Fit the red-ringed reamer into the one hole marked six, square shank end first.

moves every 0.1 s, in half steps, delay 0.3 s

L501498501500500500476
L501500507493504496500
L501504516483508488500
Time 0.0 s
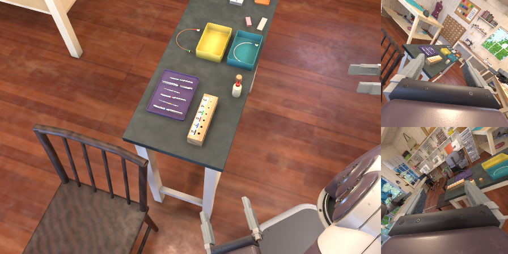C562 R610692388401508512514544589094e668619383 L518696303480507598589460521094e533624249

L500512530471512481500
R503498503 L498518545461514476500
L495526565450514473500
R501500501 L492534582442512473500
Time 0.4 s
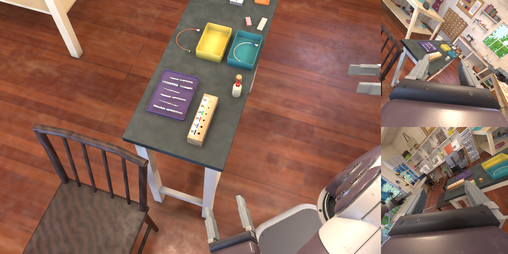C562 R610692388401508512514544589094e668619383 L518697305484516597587456521070e532621251

L488538593440506477500
L487540597441498484500
L484540597448494491500
L482540598453490497500
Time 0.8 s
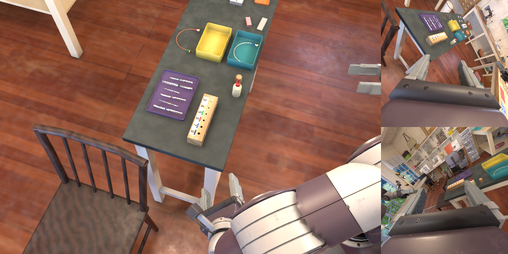C562 R610692388401508512514544589094e668618383 L516703321500552585580448531070e526607271

L480540598456486503500
L478538600462484509500
L478538600467482512500
L477538601471480513500
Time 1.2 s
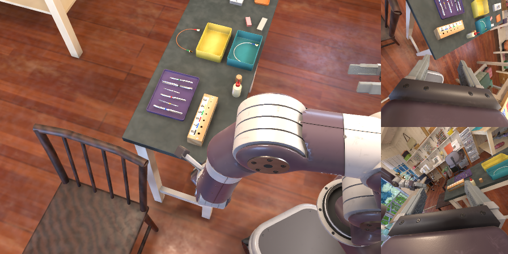C562 R610692389401508512514544589094e668619383 L512713343501580560574459553070e527600300

L474538601475478518500
L474536604481478521500
L474536604485476522500
L474534604488472525500
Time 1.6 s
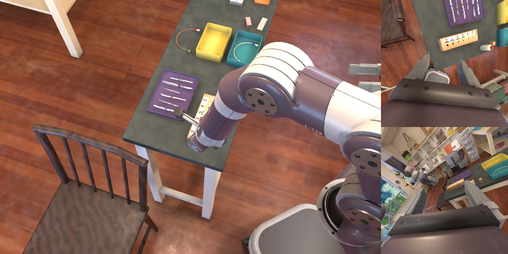C562 R610692389401508512514544589094e668618383 L506722365489592539568479570070e532603324

L474534604493470528500
L474532607500468533500
L473530600506466533500
L477524587513468532500
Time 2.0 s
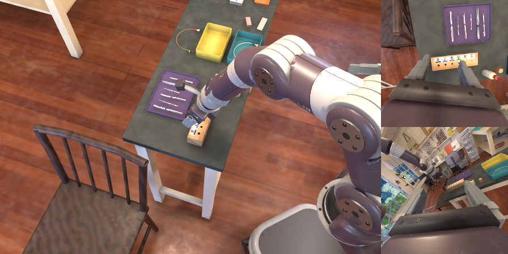C562 R610692389401508512514544589094e668618383 L500730387469592523555498583070e540617340

L482516563516474526500
L489510541516480520500
L494504520511488515500e510536510
hold
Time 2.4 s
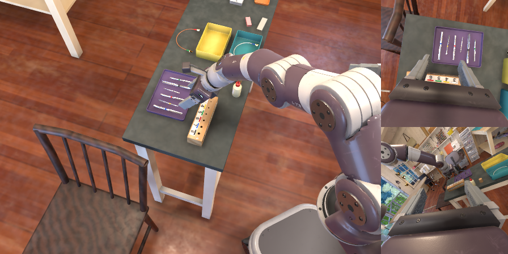C562 R610692389401508512514544589094e668618383 L495736407445582516534503594070e549641350

hold
hold
hold
hold
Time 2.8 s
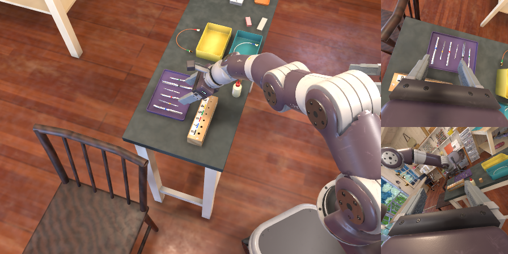C562 R610692389401508512514544589094e668618382 L494737411438577516526501597070e551649353

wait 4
L500496497
hold
hold
L497500500500500500460
L488514508500502500460
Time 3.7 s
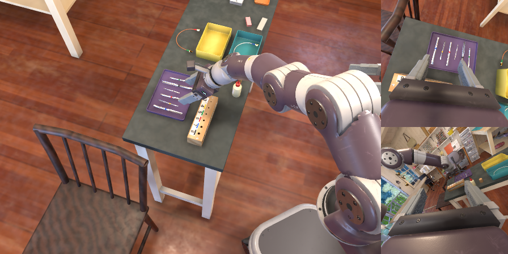C562 R610692389401508512514544589094e668619382 L494737411438576517526500596070e551649352

L478530518501502499463
L471542524501502499500
L469548529500504500500
L475550523
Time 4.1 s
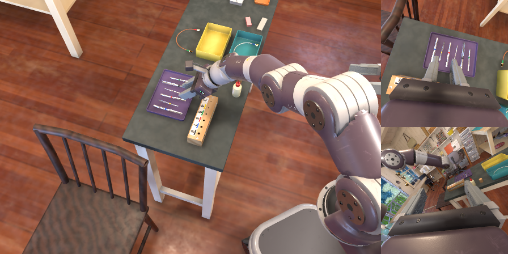C562 R610692389401508512514544589094e668618383 L492740413438577517527501596017e551651353

L481548518501504501500
L490538510
L497526500
L501516499
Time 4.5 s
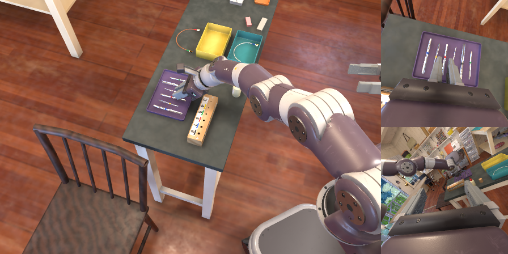C562 R610692389401508512514544589094e668618382 L486750418439577517528501596015e547665356

L501510499
L501506499
hold
L500500497
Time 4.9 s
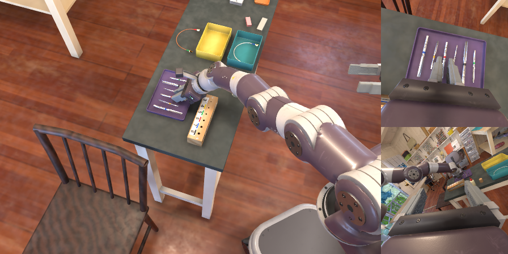C562 R610692389401508512514544589094e668618382 L485756419439577518529501596015e547675355

hold
hold
hold
L500498497501500499485e497490506
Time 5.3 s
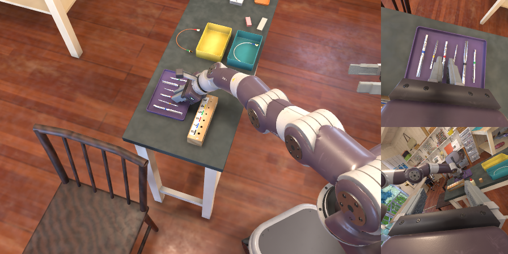C562 R610692389401508512514544589094e668619382 L485756419438576519530500596015e547677355

Le497490506
L500498497500500500500
hold
hold
L502492496
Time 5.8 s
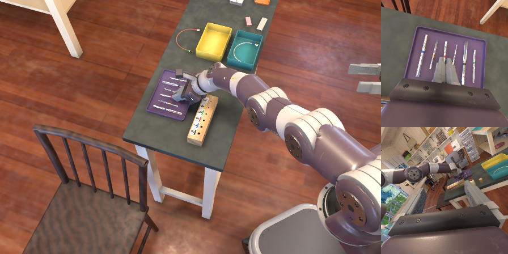C562 R610692389401508512514544589094e668619383 L485756419439577519530500596005e546676355

L502480496
L500460497
L502446496
L502446496
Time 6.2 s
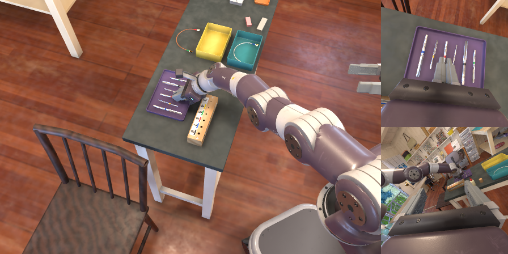C562 R610692389401508512514544589094e668619383 L485756419439577519530500596005e547675355

L500452497
L500464497
L500474497
L500484497
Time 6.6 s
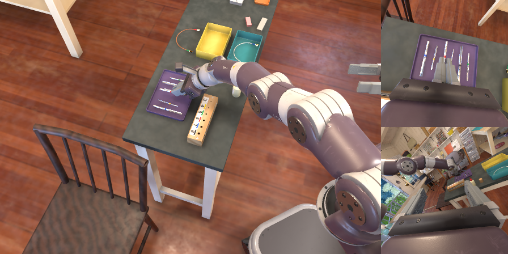C562 R610692389401508512514544589094e668619383 L485747419438576520530500595005e546662357

hold
hold
hold
Le500496506
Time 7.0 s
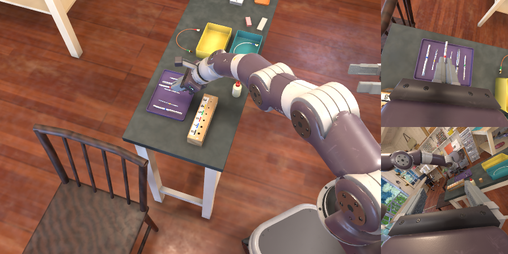C562 R610692389401508512514544589094e668619383 L485741419439577519530500596005e545656358

Le495488510
hold
hold
L504492496507494490500
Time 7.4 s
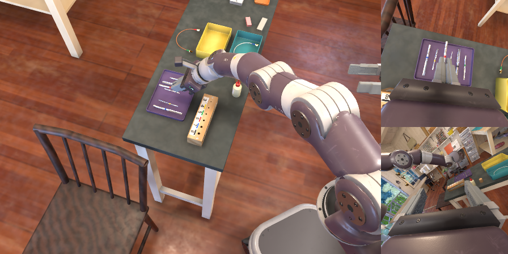C562 R610692389401508512514544589094e668619382 L485742419439577519530500596005e545656358

Re500500503 L510488493516486479500e478444512
L516484488524478467500
L522480480528472460500
L526478473533464456500
